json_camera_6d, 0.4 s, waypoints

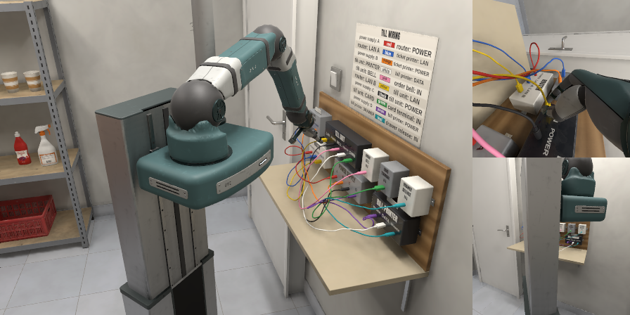R 325 -71 1535, 72 55 42, -23 -39 89, 2, tips 16 34 124, 16 58 125, 6 43 73. Base. Camera 1664, -3 -91 -41
{"arm": {"position": [0.325, -0.071, 1.535], "rotation": [-0.658, 0.738, 0.151, -0.228, -0.386, 0.894], "gripper": 0.002, "thumb": [0.016, 0.034, 0.124], "index": [0.016, 0.058, 0.125], "middle": [0.006, 0.043, 0.073]}, "base": [0.000, 0.000, 0.000]}

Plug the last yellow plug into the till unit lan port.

{"arm": {"position": [0.325, -0.071, 1.535], "rotation": [-0.659, 0.737, 0.150, -0.230, -0.387, 0.893], "gripper": 0.000, "thumb": [0.018, 0.060, 0.113], "index": [0.021, 0.033, 0.114], "middle": [0.006, 0.043, 0.069]}, "base": [0.000, 0.000, 0.000]}
